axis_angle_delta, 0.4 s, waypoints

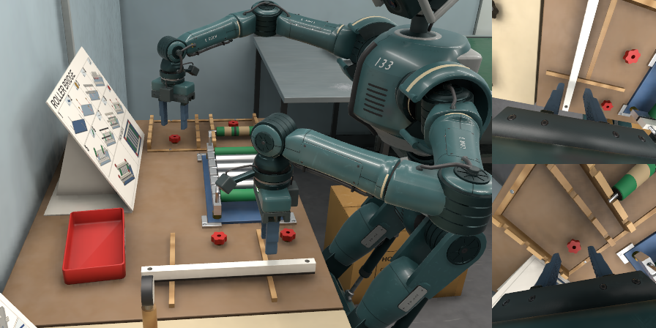R 576 -268 61, 0 1 -100, -87 50 0, 52. L 405 346 85, -1 -1 -100, 1 -100 1, 37. Base. Camera 557 1135 647, -12 -88 -45, -99 12 3

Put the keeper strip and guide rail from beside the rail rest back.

right position: -0.1 0.1 0.1
left position: 0.6 0.1 -0.4; rotation: 0.30 -0.03 -0.95 0.3
base: 0.0 0.0 0.0
